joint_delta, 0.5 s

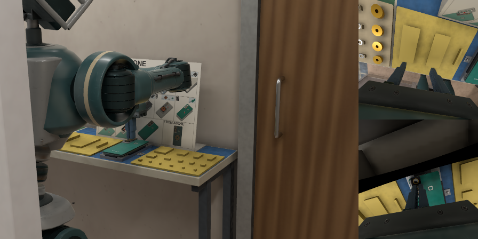R joints 88 1 -98 68 -89 82 -110, 497 49 43, 0 0 -100, -6 -100 0, 4. L joints 94 63 -97 118 -90 86 -124, 398 262 85, 0 0 -100, 1 -100 0, 60. Torso joints 391. Base. Camera -867 -924 527, 84 48 -25, 49 -87 -1

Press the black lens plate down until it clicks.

R495493498488497495495503 B500500500
